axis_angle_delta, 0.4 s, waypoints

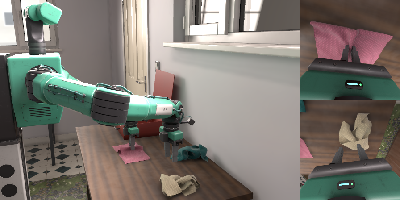R 548 -383 128, 0 0 -100, 17 -98 0, 46. L 481 -9 32, -1 0 -100, 5 -100 0, 11. Base. Camera 130 -1332 618, 32 92 -23, 94 -33 -2

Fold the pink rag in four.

right position: 0.0 0.0 0.0
left position: 0.2 0.1 4.4; rotation: 0.76 0.60 0.24 0.2; gripper: 0.6
base: 0.0 0.0 0.0
